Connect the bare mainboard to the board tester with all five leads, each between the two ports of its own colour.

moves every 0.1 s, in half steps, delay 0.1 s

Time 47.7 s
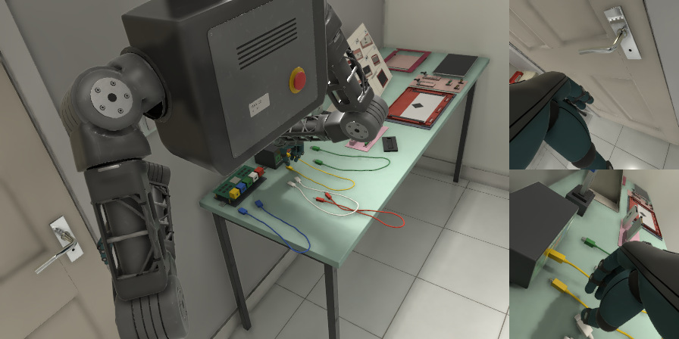C536 R498718559496600505568499573020t515529624i524564625m506564625r490540566e548637481 L392679431500600500597500523096t515512623i521394624m504394625r487393622e436635348

R504520444
R502522470
R502514488
hold
hold
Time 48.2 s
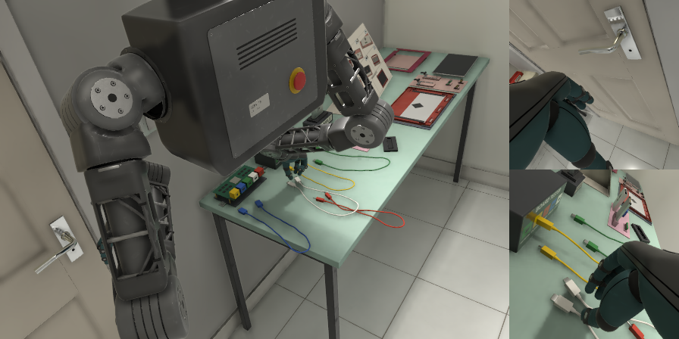C536 R500722546497600504571500571020t515529624i524564625m506564625r490540566e549637473 L392679431500600500597500523096t515512623i521394624m504394625r487393622e436635348

hold
R509512493500504500500t500496500i500504500m500503500
R516524484500506500500
R517534480500508500500t500497500
R514540486500506500500
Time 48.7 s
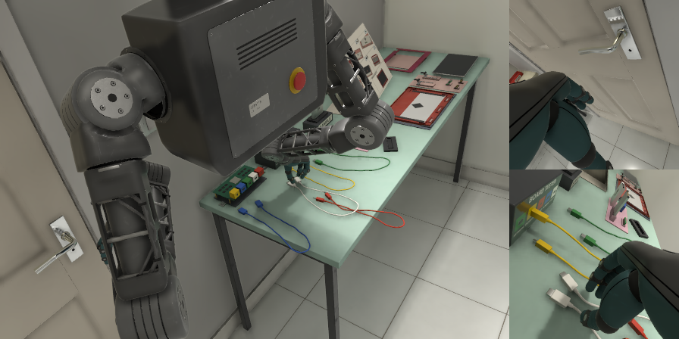C536 R502725544497600503573500569026t515526624i524567625m506567625r490540566e548637472 L392679431500600500597500523096t515512623i521394624m504394625r487393622e436635348

R505542495
R497538504e484508516
R488522512
R481508521
R478502523
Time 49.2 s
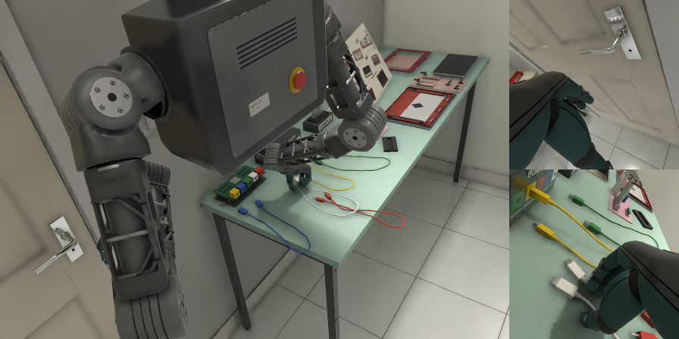C536 R501734544497600504574500567027t515526624i524568625m506567625r490540566e544638474 L392679431500600500597500523096t515512623i521394624m504394625r487393622e436635348

R480500523
R482500524
R483500520m501501500
R488500510
hold
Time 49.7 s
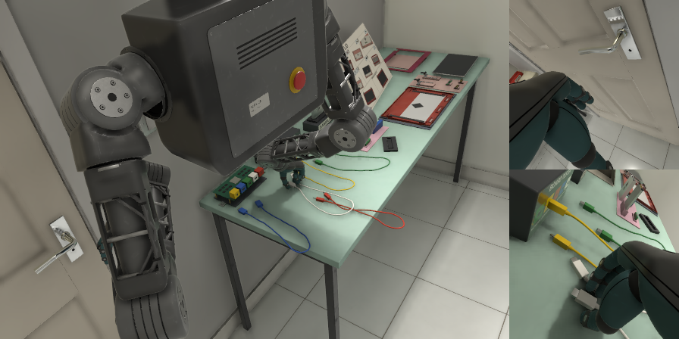C536 R496734550497600504574500567027t515526624i524568625m506568625r490540566e539641478 L392679431500600500597500523096t515512623i521394624m504394625r487393622e437635348

hold
Rm499500500
Rt500505500i500496500m499496500
R500504502
R500506502m500496500
R498504502500502502500t500504500i500496500m500496500
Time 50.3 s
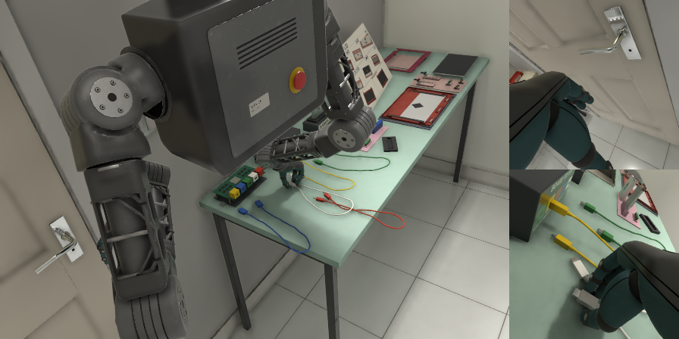C536 R496734550497600504574500567021t515529624i524565625m506566625r490540566e539641478 L392679431500600500597500523096t515512623i521394624m504394625r487393622e436635348

Rt500504500m501496500
Rt500504500i500496500
Rt500502500i500496500m500496500
Ri500499500m500500501
Rt501508498i499497499m500497499r500500499
